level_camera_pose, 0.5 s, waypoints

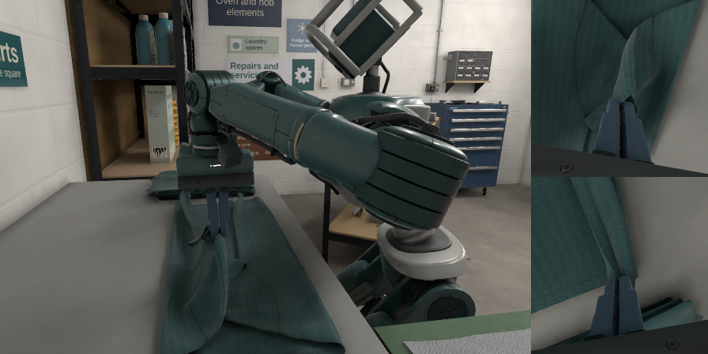R -225 289 1020, -32 95 -4, -93 -33 -17, 2. L -73 218 534, 3 100 1, -99 3 -16, 3. Base. Camera 1153, 0 24 97, 100 0 0
R444572505468595496407467483002 L482554384503600501401503484003 B500500500

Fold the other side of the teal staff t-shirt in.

R448577506462592494409462484001 L492569385504600501401504484005
